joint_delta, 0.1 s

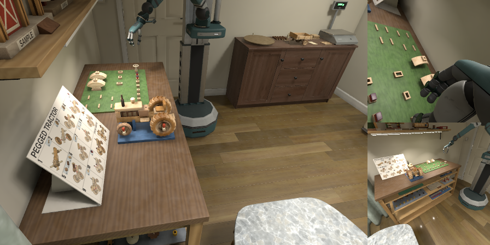R joints 60 37 88 16 0, 406 -569 1073, 2 -3 -100, 50 -86 4, 28, tips 15 25 125, 24 68 125, 7 68 125. Torso joints 716. Base. Camera 1980 -620 1560, -78 21 -59, 23 97 4

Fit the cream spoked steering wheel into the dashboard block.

R499500500500500501t500500500i500500500m500500500 B492500500
